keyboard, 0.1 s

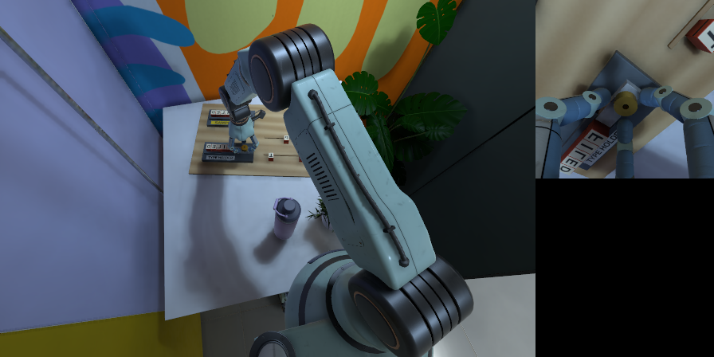R -90 738 512, 1 100 -1, 12 -1 -99, 34, tips 0 -25 146, 22 13 147, -22 13 146. Base. Head -12 63. Camera 1545, 0 89 45, 100 0 0

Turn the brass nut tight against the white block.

> q1
